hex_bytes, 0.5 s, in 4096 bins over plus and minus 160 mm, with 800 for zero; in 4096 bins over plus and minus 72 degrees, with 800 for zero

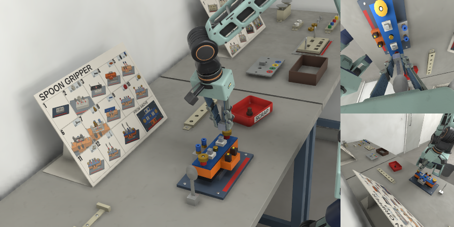R 94 675 1160, 18 94 30, -86 0 52, 23. Base. Camera 814, -4 48 87, 100 8 0

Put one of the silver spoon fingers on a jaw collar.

8F27F681380480080DE33800800800
